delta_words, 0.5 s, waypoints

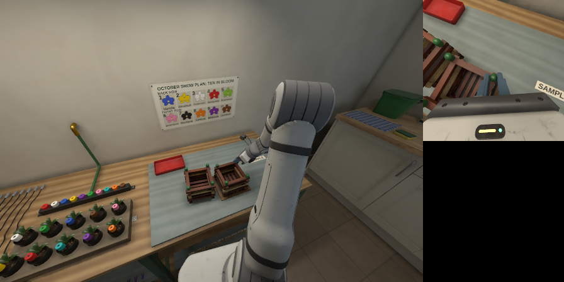R 147 590 577, -44 82 37, 64 0 77, 17. Camera 726, 0 62 79, 100 0 0

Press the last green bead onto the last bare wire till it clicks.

R up 4 near 1 tipnear 1 tipright 1 close 16
